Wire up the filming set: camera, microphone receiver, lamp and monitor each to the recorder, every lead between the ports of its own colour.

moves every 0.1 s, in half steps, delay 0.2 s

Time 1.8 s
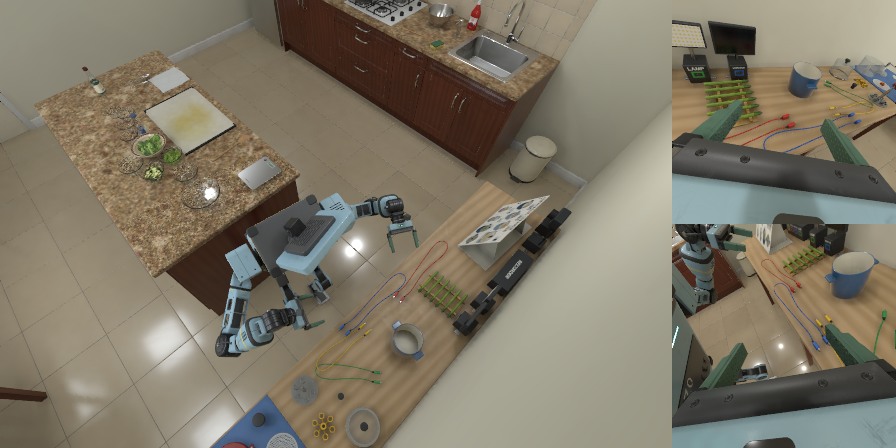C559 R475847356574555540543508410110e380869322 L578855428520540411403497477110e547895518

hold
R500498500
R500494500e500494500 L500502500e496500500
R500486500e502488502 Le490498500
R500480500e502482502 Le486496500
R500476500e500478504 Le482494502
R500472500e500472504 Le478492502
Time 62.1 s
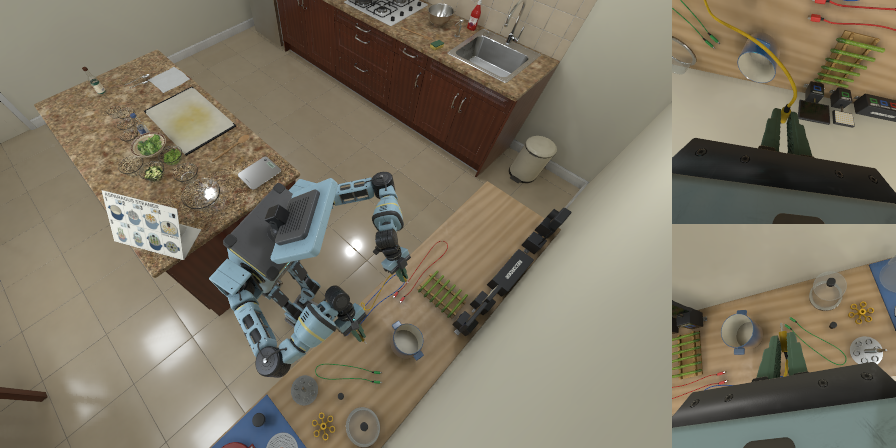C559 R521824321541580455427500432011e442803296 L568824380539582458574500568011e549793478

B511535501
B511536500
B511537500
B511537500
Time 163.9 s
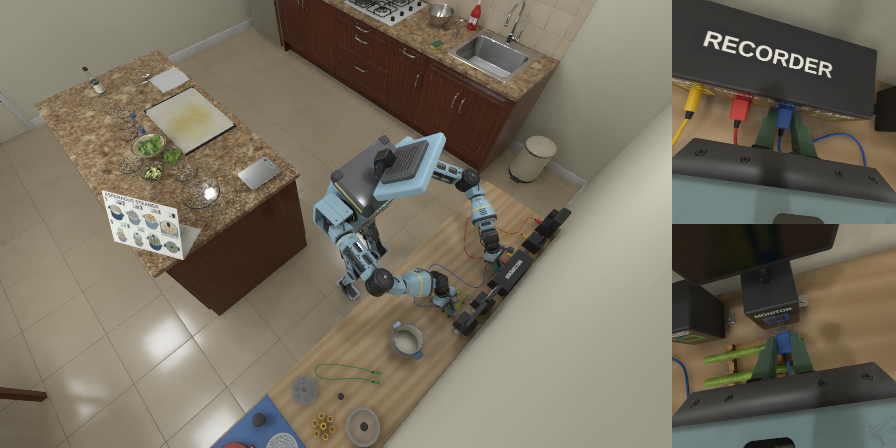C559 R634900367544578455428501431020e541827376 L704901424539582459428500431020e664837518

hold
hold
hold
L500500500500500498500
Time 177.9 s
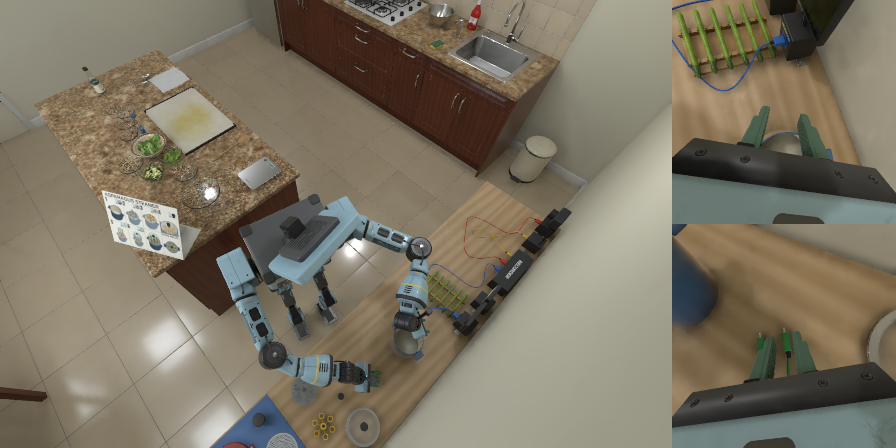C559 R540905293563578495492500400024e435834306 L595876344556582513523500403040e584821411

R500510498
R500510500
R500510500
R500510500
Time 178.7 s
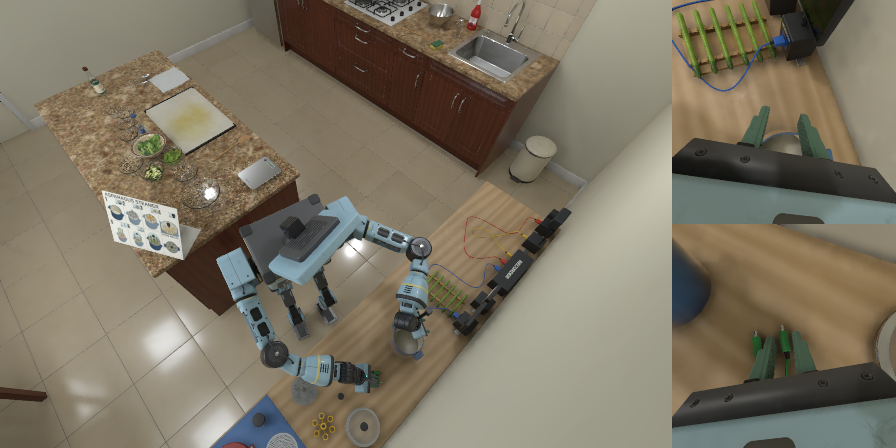C559 R540909293563578496492500400024e436836307 L595876344556582513523500403040e584821411

R500500500
R500500500500500500497
hold
hold
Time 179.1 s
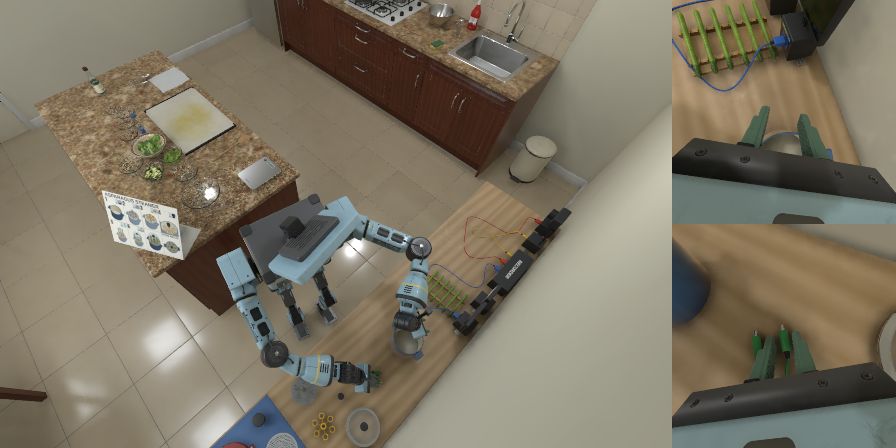C559 R540910293563578496492501400023e436837307 L595876344556582513523500403040e584821411

hold
hold
R500500500500500500479
hold
hold
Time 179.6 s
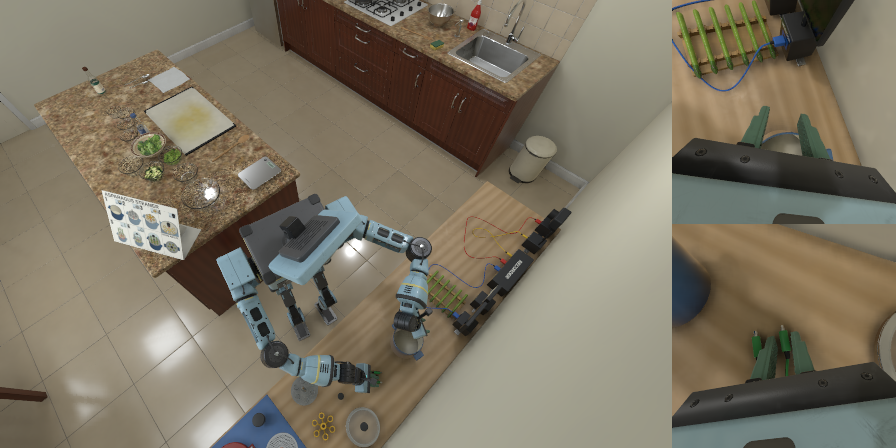C559 R540910293563578496492501400014e435837307 L595876344556582513523500403040e584821411

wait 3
R500482500
R498460500
R486438496500502500500
R468430494500504500500 L496500498
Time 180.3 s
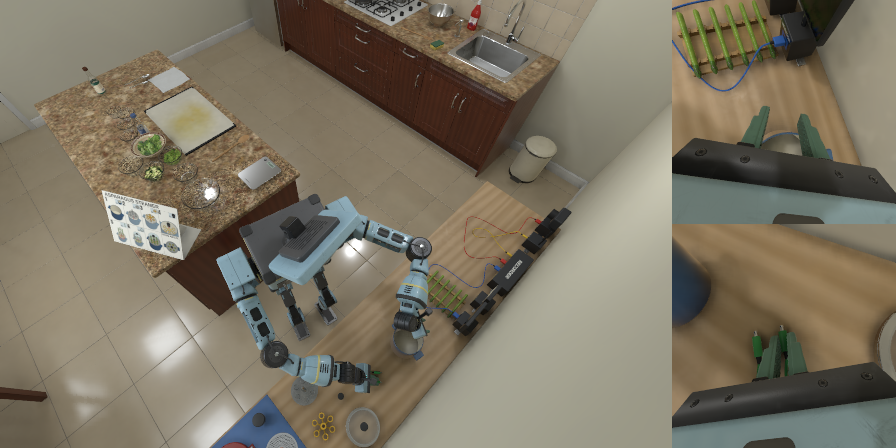C559 R540909293563578496492501400011e435836307 L595876344556582513523500403040e584821411

R444428485500506500500 L476504482500504500500
R428432483500508500500 L452508464500508500500
R416436479500510500500 L431508445500512500500
R412436479502510500500e410448475 L415504435500516500500
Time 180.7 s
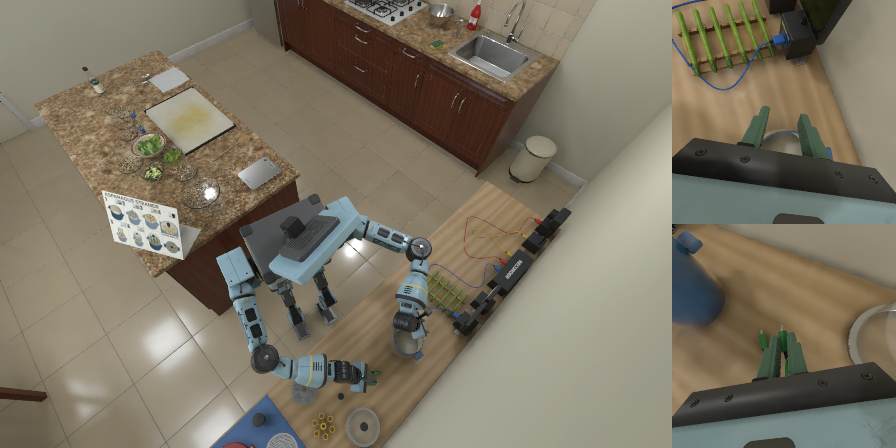C559 R534894291563577493490500401011e426826300 L593876343556582512522500403040e584821409

R410436479502510500500 L409502429500518500500
R410436479500510502500 L409500429500518500500
R410438479500512502500 L409504431500516500500
R414440479502512500500 L409508431500516500500
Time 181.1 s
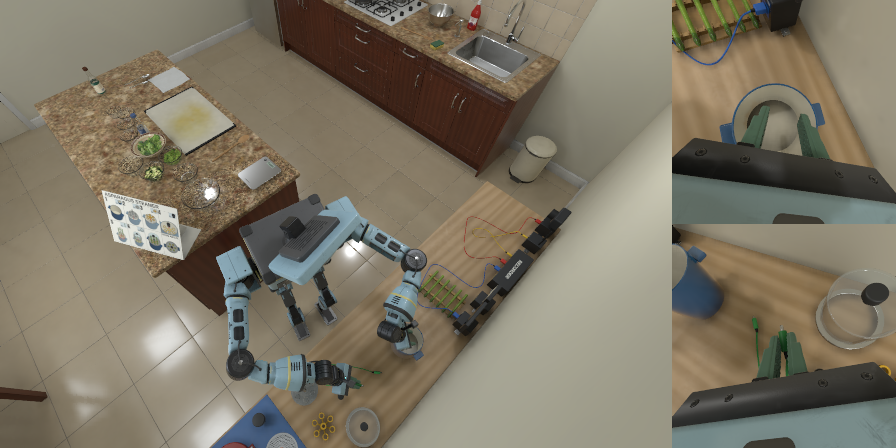C559 R513879286562577488481500402011e402813294 L574877328557582506510500401040e574823392

R430452483502508500500e430472505 L413524433500516500500
R452466488500504500500e452476506 L419542437500516500500
R478484494 L434562449500512500500e438526453
R494496498 L448576460498508500500
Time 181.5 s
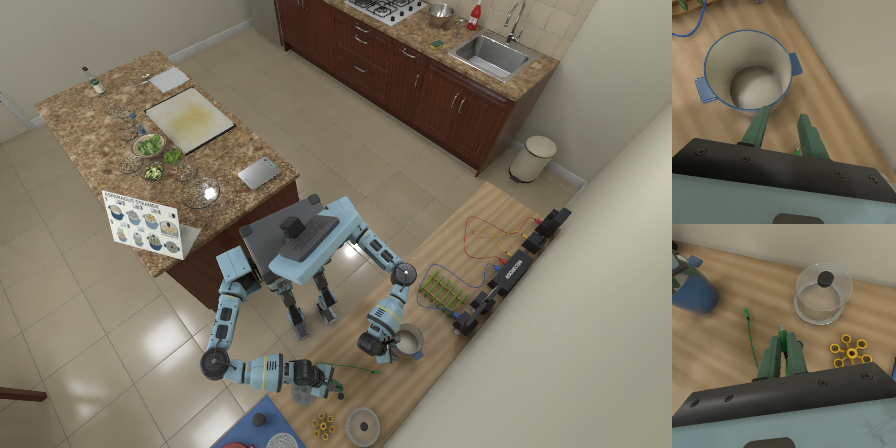C559 R498868282561578484474500403011e389808295 L557880315557582500500500400040e564825381

L460574468498504500500
L466572476
R500500500500502500500 L472554480
L480540484
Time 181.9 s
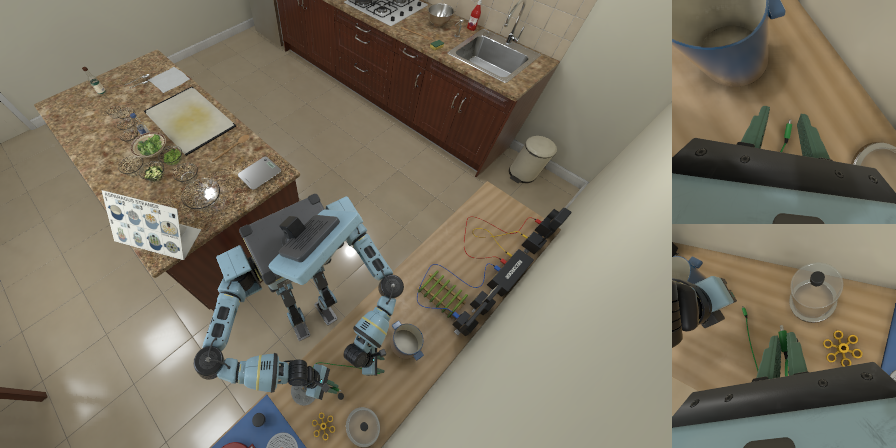C559 R495866281561578483474500404011e386806295 L545894305558582496494500400040e551832372

L490522492
L496510498
hold
hold
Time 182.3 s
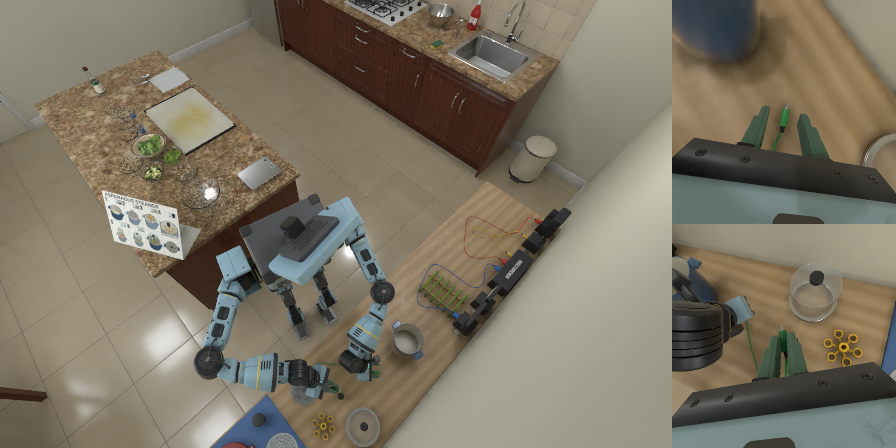C559 R495866281561578483473500404011e386806295 L540903302558582496494500400040e544837370

hold
L502502498500500500490
L504506496
L504510496500502500493
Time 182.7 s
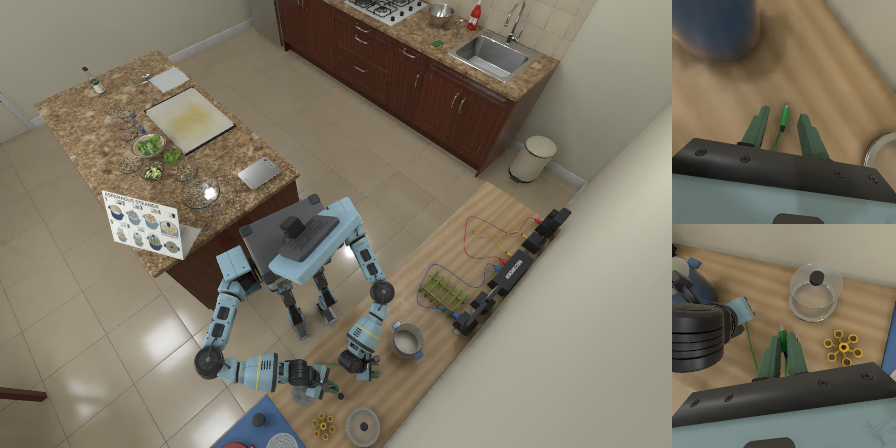C559 R495866281561578483473500404011e386806295 L540904302557582496493500400038e544837370

L502510496
L502510496
L502510498
L502512500
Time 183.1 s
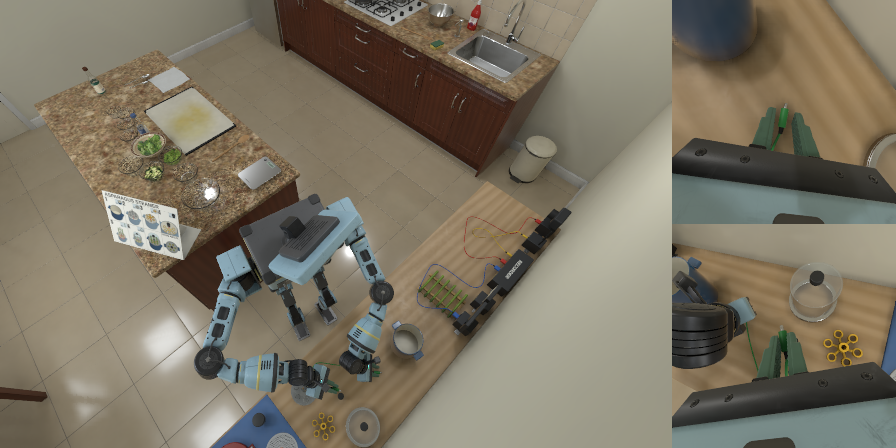C559 R495866281561578483473500404011e386806295 L541906301557582495493500400024e543838369

L500510500
L500510500500500500497
L500510500
L500510500
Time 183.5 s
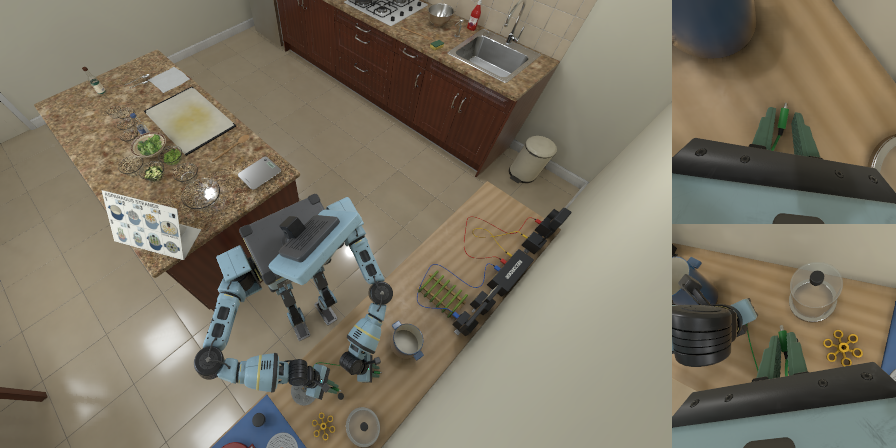C559 R495866281561578483473500404011e386806295 L542908301557582495493500400023e542839369

L498508498
L498508500
L500500500
hold
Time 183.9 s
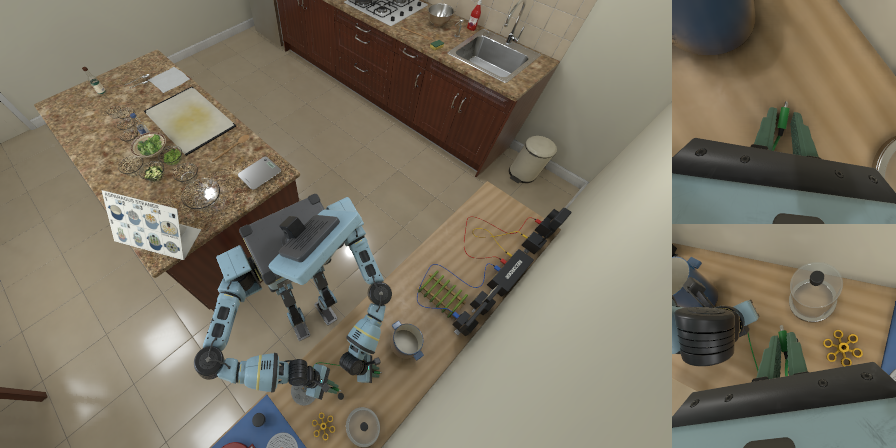C559 R495866281561578483473500404011e386806295 L542909301558582496493500400021e541840369

hold
hold
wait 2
L500500500500500500479
hold
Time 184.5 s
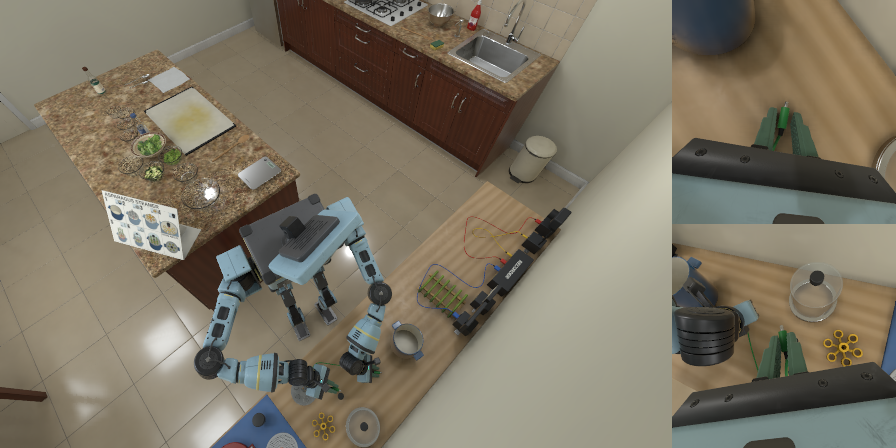C559 R495866281561578483473500404011e386806295 L541909301557582495493500400021e541840369

hold
hold
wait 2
R500488498500508500500 L500482500
R500476498500518500500 L500460500500502500500
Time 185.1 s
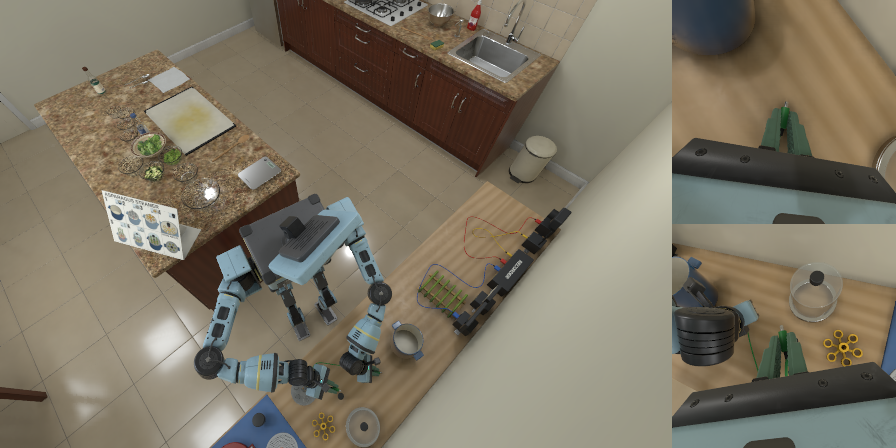C559 R495866281561578483473500404011e386806295 L541909301557582495493500400011e541840369

R498462498500526498500 L500434502500510500500
R496456498500532498500 L502420508500522500500
R492452502500534498500 L504412512500538498500
R490452508500534500500 L506414518500550498500
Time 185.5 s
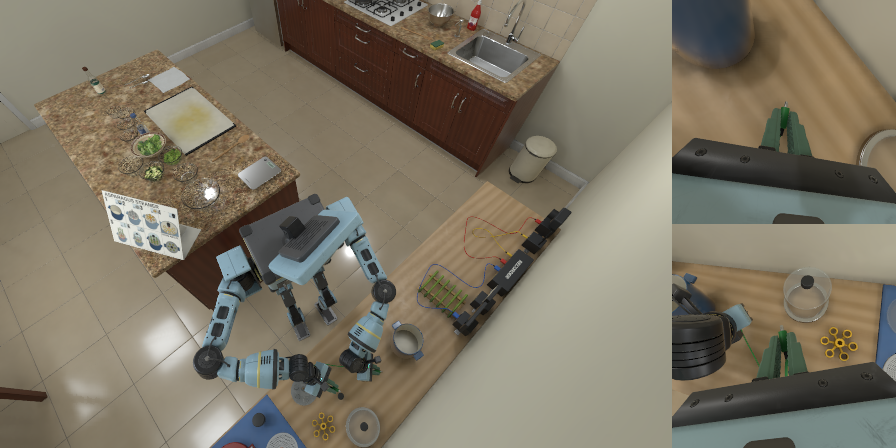C559 R494859280557577472456500410011e386803295 L541897301557582490484499401011e549833371

R486452512498534500500 L508408524500554498500
R482454514498534500500e508468504 L508400530500552498500
R478454518500534498500e508464506 L508398534500548498500
R474454520500534498500 L506398536500544498500
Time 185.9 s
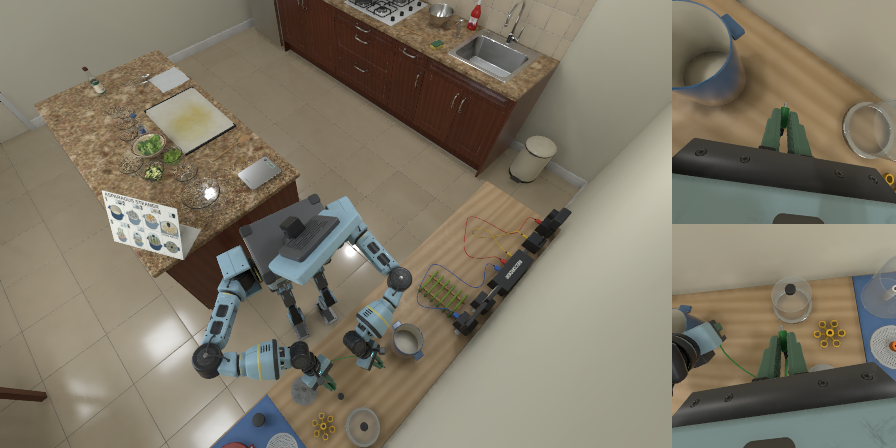C559 R491849282549577458435500424011e388798296 L543877306551581469449499414011e565821381

R474454524500534500500 L506398536500544498500
R474454524500534500500 L506398536500544500500e547442568
R474454524500534500500 L508398538500542500500e543444572
R472454524500534500500 L508398538500542498500e535450572
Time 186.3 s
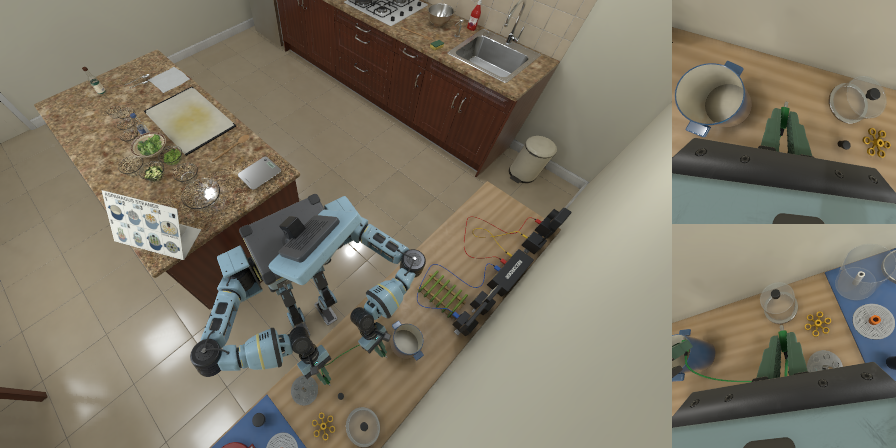C559 R486840286539576448420500440011e389792297 L544858313540580456426500433011e574812391

R472454526500534500500 L506400538500542498500
R472454524500534500500 L506400536500542500500
R478466520500528500500 L506424530500534500500
R486476512500518500500 L504446520500524500500
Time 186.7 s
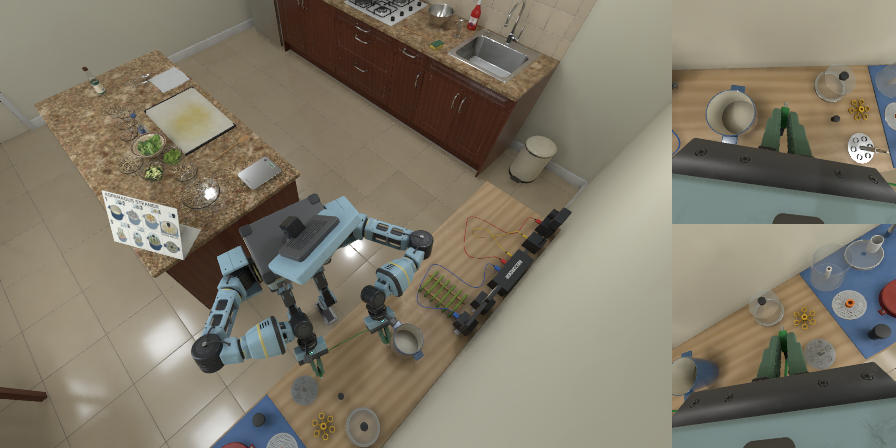C559 R480830291525576439407500462011e393784299 L545836321525580445409500459011e582801407

R492488504500510500500 L500472510500512500500
hold
R500500500
hold
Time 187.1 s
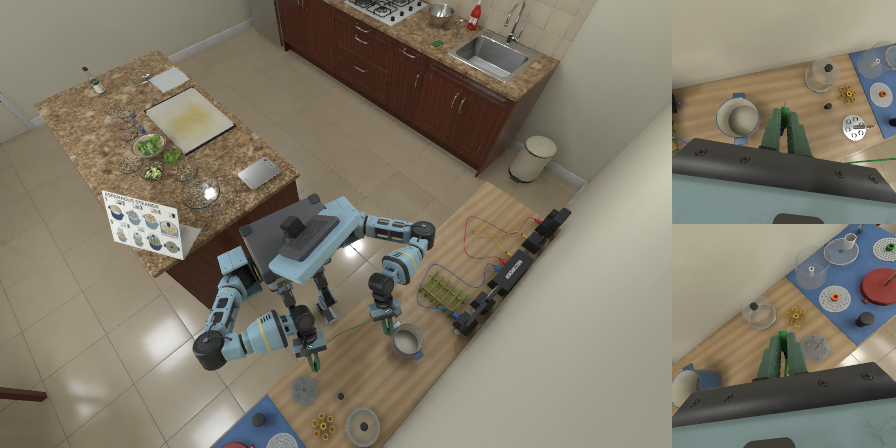C559 R477825293517575437403500474011e395780301 L546826325516580442404500473011e585798415

hold
hold
hold
hold
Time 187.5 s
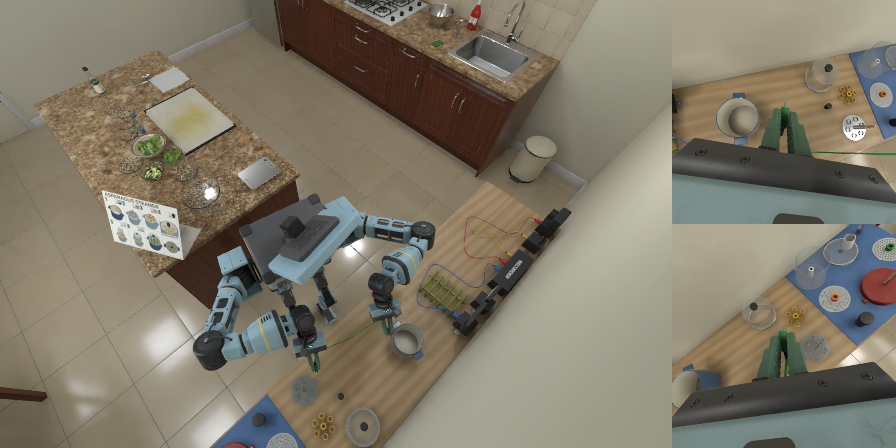C559 R477825294518575437404500474011e395780301 L546826325516580442404500473011e585798415

hold
hold
hold
hold
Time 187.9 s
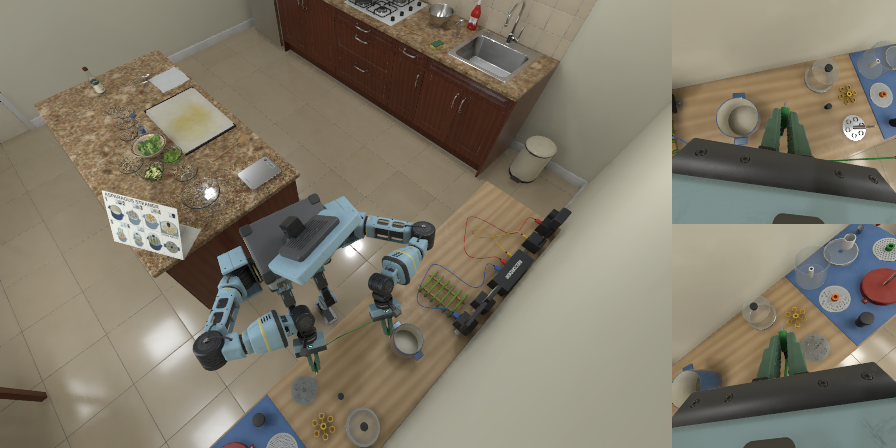C559 R477825293518575437404500474011e395780301 L546826325516580442404500473011e585798415

hold
hold
hold
hold
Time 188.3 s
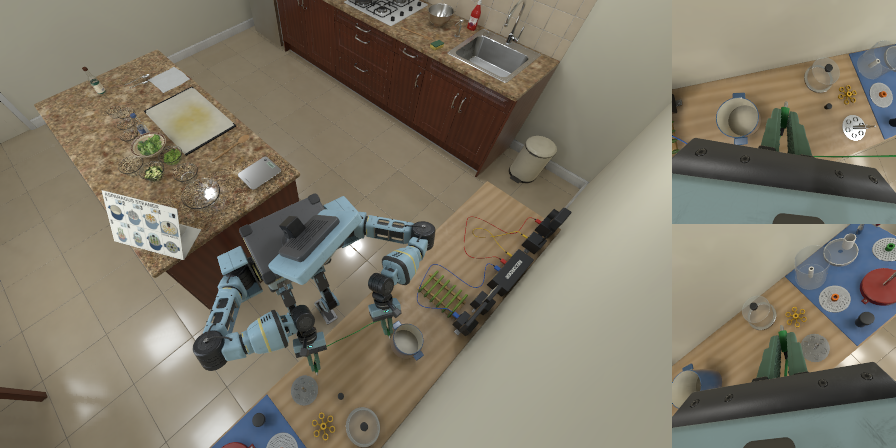C559 R477825293518575437404500474011e395780301 L546826325516580442404500473011e585798415

hold
B500502501
B499506504
B498512507
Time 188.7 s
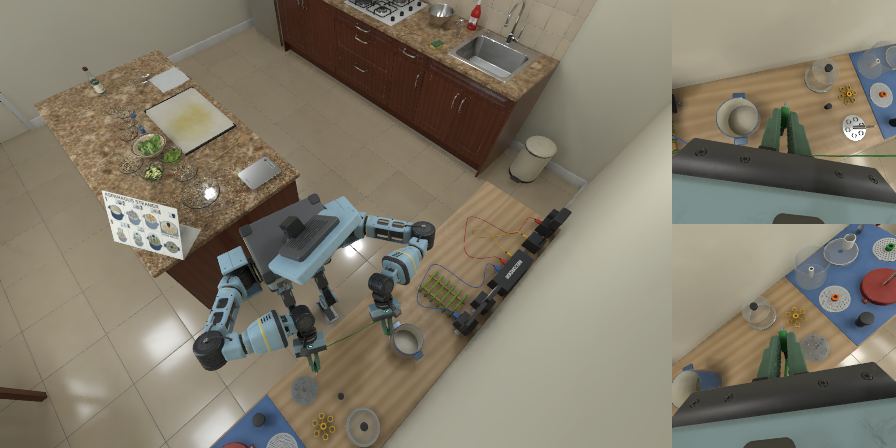C559 R477825293518575437404500474011e395780301 L546826325516580442404500473011e585798415

B498517511
B497522514
B496526516
B495530518
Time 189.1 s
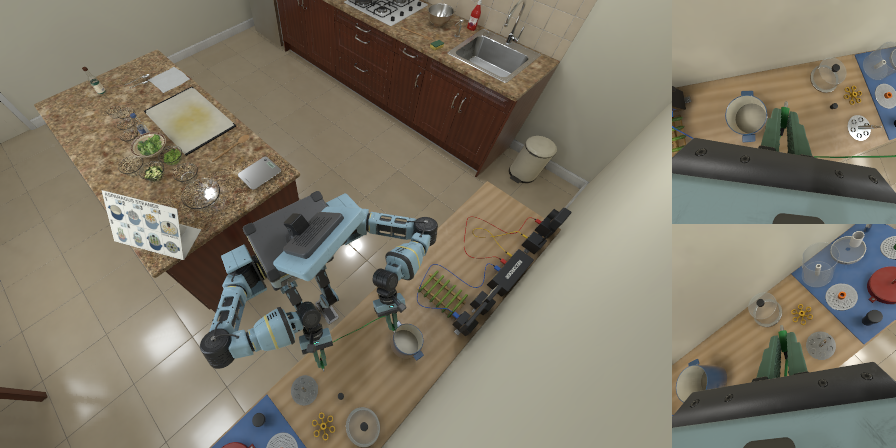C559 R487825299520575437404500471011e405780304 L554826332518580442405500470011e590798424

B495532520
B495535522
B495536523
B494537523
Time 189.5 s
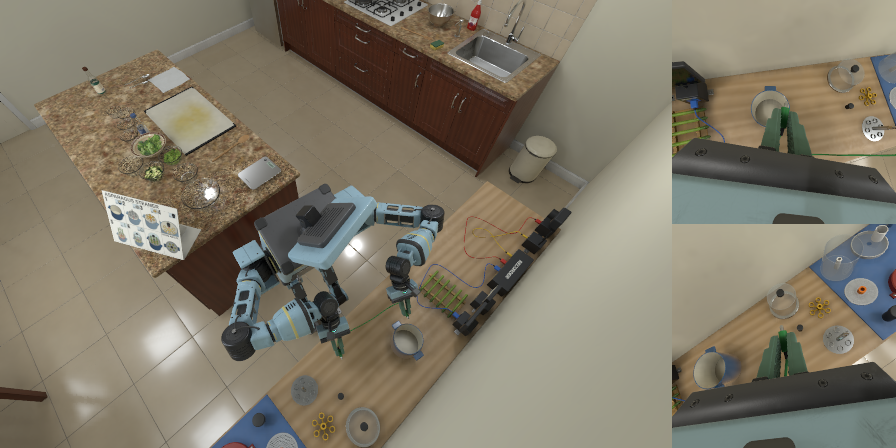C559 R502825308523575438406500466011e417780308 L567826345521580443406500465011e598798436

B494537523
B495536522
B495534521
B495532520
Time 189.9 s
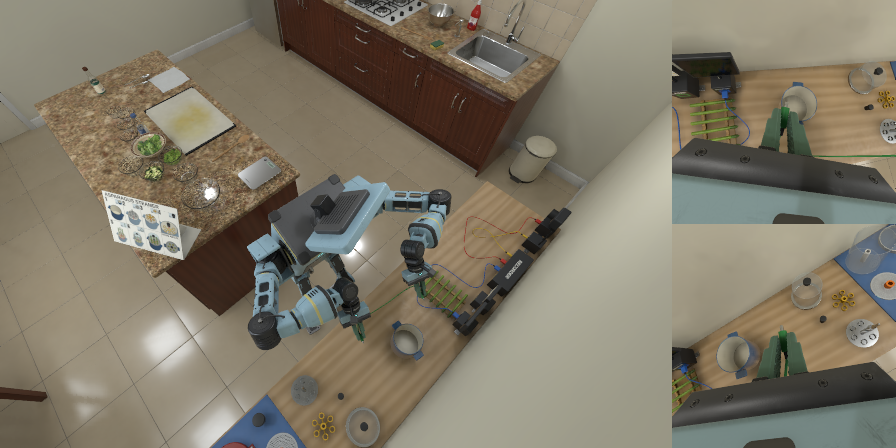C559 R522825323527575440409500460011e437780316 L585826364525580445409500459011e608798457

B495529518
B496525516
B497521513
B498516510
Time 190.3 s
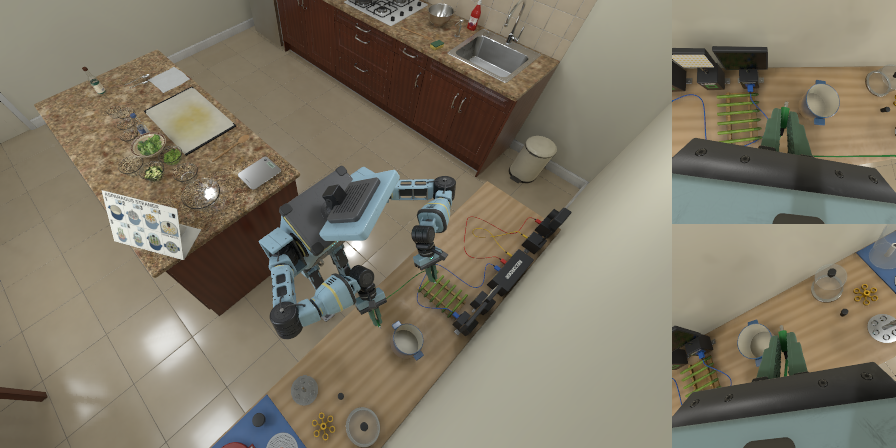C559 R538825336530575442411500454011e454780325 L598826381528580446411499454011e617798475

B499510507
B499505504
B500503502
B501505503
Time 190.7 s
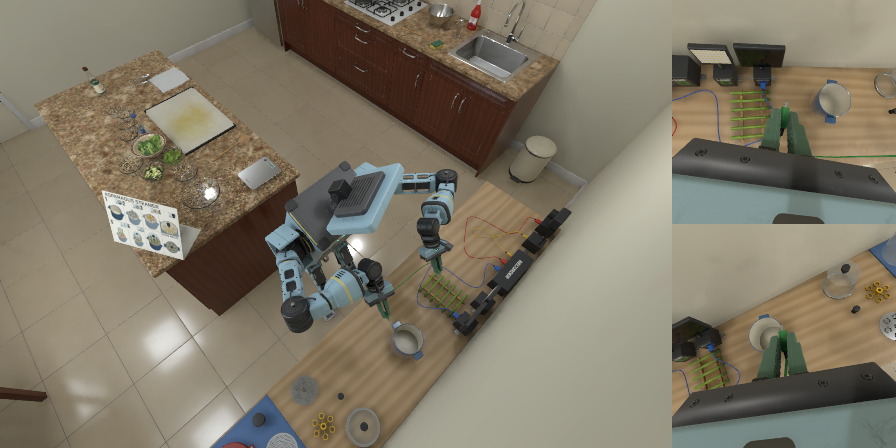C559 R545825342532575442412500452011e463780330 L604826389529580447413499451011e621798485

B501510507
B502517511
B502522515
B502526518
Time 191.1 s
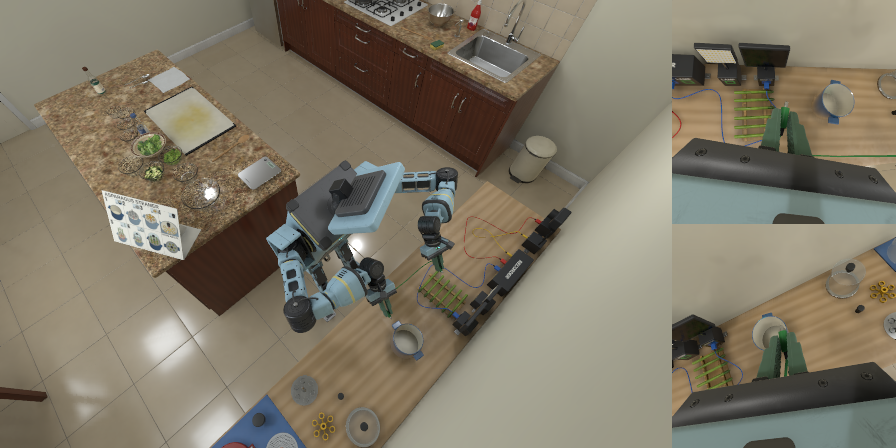C559 R548826344533576443413501451011e466780331 L607826391530580448414500450011e622798488

B503530521
B503533523
B503535524
B503536525
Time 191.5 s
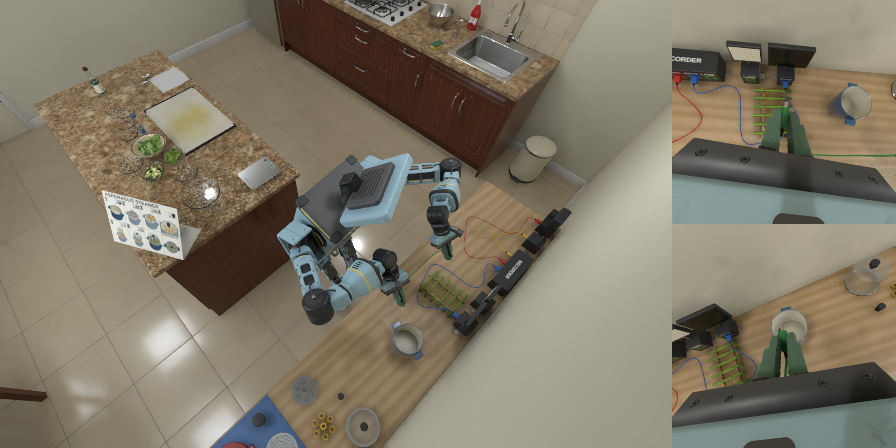C559 R566825357536575445416500445011e486780339 L621826408534580450417500444011e631798506

B503537526
B503537526
B503536525
B503534523
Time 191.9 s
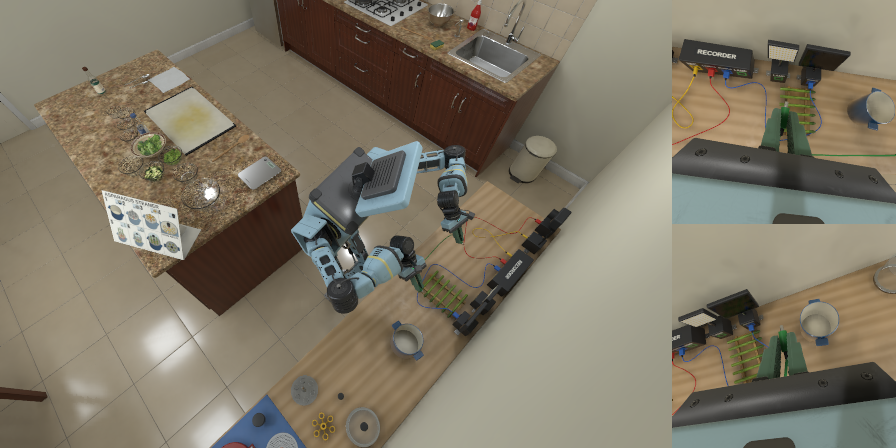C559 R583825371540575448420500440011e502780346 L635826426537580452421500439011e637798522

B503531522
B503527519
B503524517
B502519513
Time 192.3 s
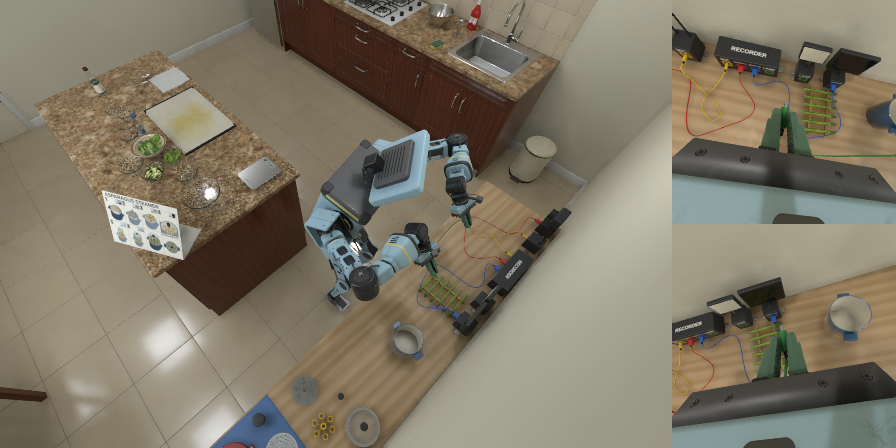C559 R602825389544575451425500434011e525780359 L649826448540580455426499433011e644798546

B501514510
B501509506
hold
hold
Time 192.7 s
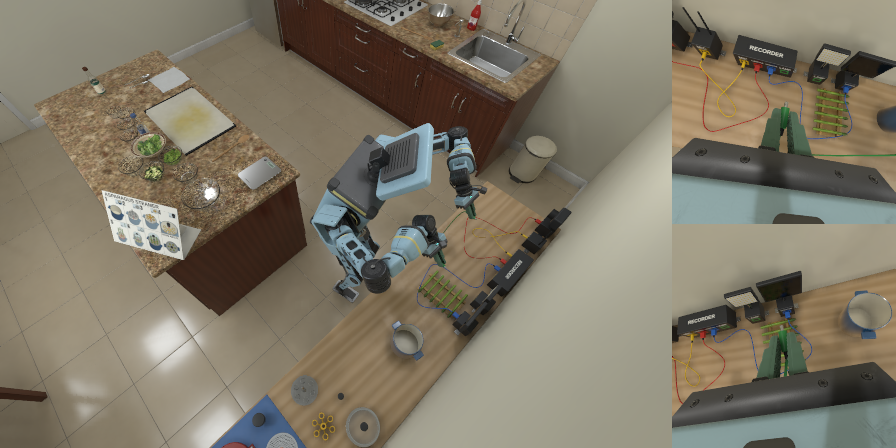C559 R609825397545575452427500432011e532780364 L654826456542580456428499431011e646798554

hold
hold
hold
hold
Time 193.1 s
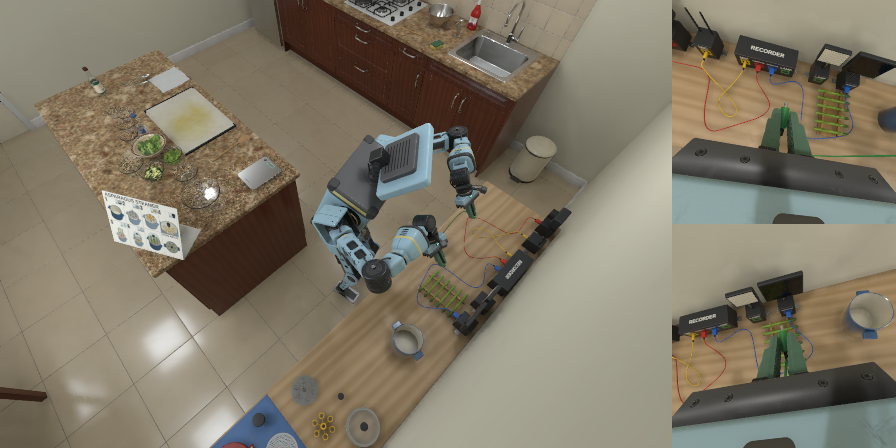C559 R609825396545575452427500431011e533780365 L654826456542580456428500431011e647798555

hold
hold
hold
hold
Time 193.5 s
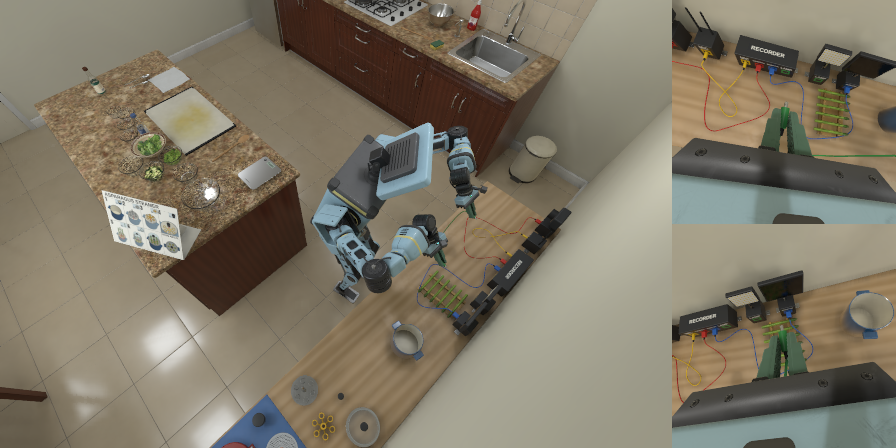C559 R609825397545575452427500431011e533780365 L655826456542580456428500431011e647798555

R506514498 L512524494
R510530494 L526552484
R516546490 L540578476502500502500
R520552488 L546588472
R520556488 L548596470
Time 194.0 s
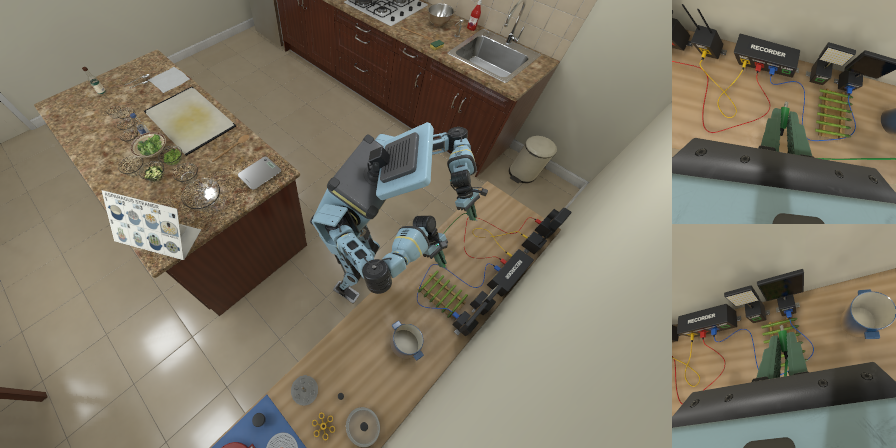C559 R610828396545575452427500431011e534782364 L657831455542580456428500431011e647801554

R518556490 L548598470500500500500e504540478
R520554490502498502500 L548596470502500500500
R520554488 L548594470
R520558488e514526500 L548598470502500502500
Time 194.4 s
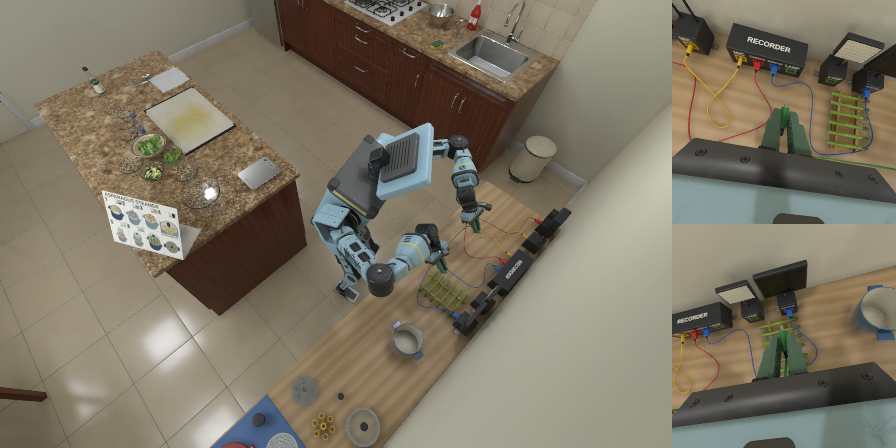C559 R614840394545576453427500431011e537788363 L667851449541581457428500431011e649810550

R520556488 L548594470
R518554490 L542588466
R518556488 L536580460500500500500
R520556488 L530570456e495530444
